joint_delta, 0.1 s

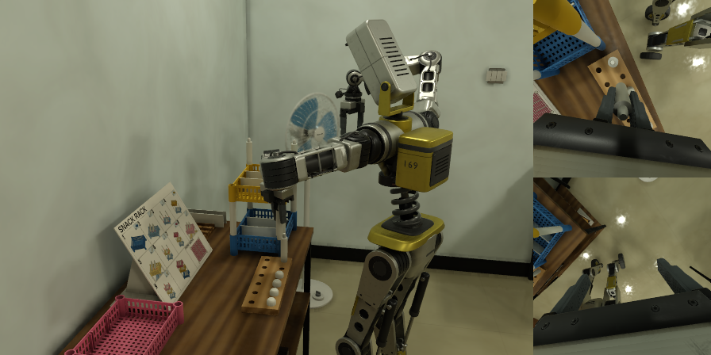R joints -21 133 29 113 -53 77 -143, 377 -278 388, 0 0 -100, 0 -100 0, 110. L joints 96 87 -109 136 -93 75 -51, 280 285 206, -2 -15 -99, -99 16 0, 22. Torso joints 471. Base. Camera -735 1477 867, 63 -71 -32, -74 -67 -1

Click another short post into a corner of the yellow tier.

L551491570499591581530478 B500500500
